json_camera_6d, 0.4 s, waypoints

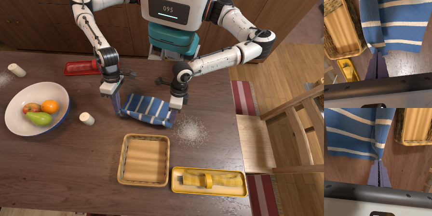R -214 1 717, -8 71 70, -18 68 -71, 2. L 49 56 709, -9 71 70, 18 -68 71, 2. Base. Camera 754, 2 -43 -90
{"right": {"position": [-0.214, 0.001, 0.717], "rotation": [0.979, 0.188, -0.073, -0.184, 0.682, -0.708], "gripper": 0.002}, "left": {"position": [0.049, 0.056, 0.709], "rotation": [-0.979, -0.191, 0.072, 0.185, -0.683, 0.707], "gripper": 0.002}, "base": [0.000, 0.000, 0.000]}

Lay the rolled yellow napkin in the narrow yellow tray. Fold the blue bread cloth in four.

{"right": {"position": [-0.196, -0.044, 0.782], "rotation": [0.980, 0.185, -0.075, -0.191, 0.761, -0.620], "gripper": 0.000}, "left": {"position": [0.066, 0.019, 0.764], "rotation": [-0.978, -0.193, 0.074, 0.197, -0.766, 0.612], "gripper": 0.000}, "base": [0.000, 0.000, 0.000]}
